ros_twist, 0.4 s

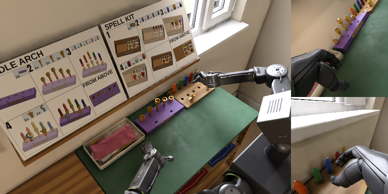R 644 -319 130, 61 24 -76, 38 -93 0, 30, tips 13 19 104, 20 61 105, 5 62 105, -8 34 55, -18 33 50. L 467 186 69, 15 -8 -99, -88 45 -17, 38, tips 13 -14 105, 18 -64 105, 3 -64 105, -10 -65 102, -23 -67 92. Base. Camera 19 597 1091, 53 -45 -72, -65 -76 0

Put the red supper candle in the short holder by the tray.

right_twist: {linear: {x: 0.012, y: -0.071, z: -0.005}, angular: {x: 0.05, y: -0.17, z: -0.40}}
right_gripper: {position: 0.030}
right_thumb: {thumb_x: 0.000, thumb_y: 0.004, thumb_z: 0.000}
right_index: {index_x: 0.000, index_y: 0.000, index_z: 0.000}
right_middle: {middle_x: 0.000, middle_y: -0.003, middle_z: -0.001}
right_ring: {ring_x: 0.000, ring_y: 0.000, ring_z: 0.000}
right_little: {little_x: -0.001, little_y: 0.003, little_z: 0.000}
left_twist: {linear: {x: 0.000, y: 0.000, z: 0.000}, angular: {x: 0.00, y: 0.00, z: 0.00}}
left_gripper: {position: 0.038}
left_thumb: {thumb_x: 0.000, thumb_y: 0.000, thumb_z: 0.000}
left_index: {index_x: 0.000, index_y: 0.000, index_z: 0.000}
left_middle: {middle_x: 0.000, middle_y: 0.000, middle_z: 0.000}
left_ring: {ring_x: 0.000, ring_y: 0.000, ring_z: 0.000}
left_little: {little_x: 0.000, little_y: 0.000, little_z: 0.000}
cmd_vel: {linear: {x: 0.000, y: 0.000}, angular: {z: 0.000}}
